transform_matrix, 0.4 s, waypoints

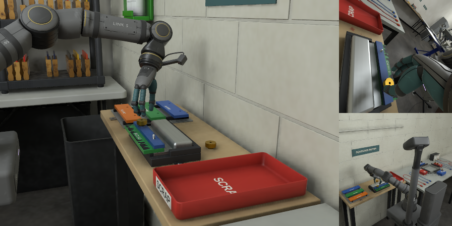R 507 37 92, 2 -1 -100, -73 -68 -1, 38, tips 13 14 104, 20 65 105, 5 64 105. Base. Camera 245 -834 342, 34 90 -27, 94 -35 0
matrix: 0.681 -0.732 0.017 0.507 -0.732 -0.681 -0.006 0.037 0.016 -0.008 -1.000 0.092; gripper: 0.038; thumb: 0.013 0.014 0.104; index: 0.020 0.065 0.105; middle: 0.005 0.064 0.105
base: 0.000 0.000 0.000

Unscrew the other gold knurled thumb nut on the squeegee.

matrix: 0.513 -0.858 -0.003 0.497 -0.858 -0.513 0.001 0.044 -0.002 0.002 -1.000 0.092
